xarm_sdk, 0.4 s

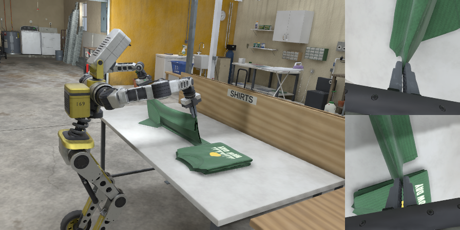R 541 -289 999, 35 1 -94, 94 2 35, 5. L 523 331 1001, 34 1 -94, -94 -1 -34, 4. Base. Camera -441 -1682 1465, 49 83 -27, 87 -49 8
right.set_servo_cartesian([540.9, -288.5, 998.9, 159.7, 0.1, 91.2])
right.set_gripper_position(42)
left.set_servo_cartesian([523.0, 330.8, 1001.1, -159.9, 0.3, -89.1])
left.set_gripper_position(33)
base.move(0.0, 0.0, 0.0)

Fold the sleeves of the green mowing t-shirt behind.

right.set_servo_cartesian([516.9, -289.3, 972.6, 159.9, 0.0, 91.2])
right.set_gripper_position(55)
left.set_servo_cartesian([497.4, 330.8, 974.3, -160.0, 0.3, -89.1])
left.set_gripper_position(47)
